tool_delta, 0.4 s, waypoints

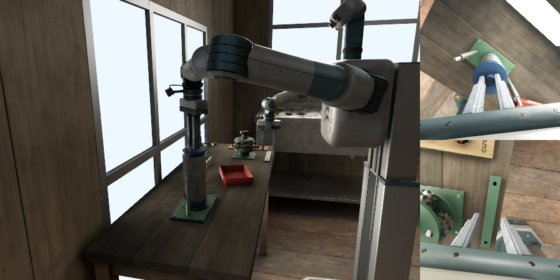R 335 467 1752, 0 100 0, 97 0 -25, 52. L -61 274 1087, 0 100 0, -51 0 86, 23. Base. Camera 1323, 0 23 97, 100 1 0

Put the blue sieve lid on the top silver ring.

R499500521501500499500 L500499503500500501490 B500500500
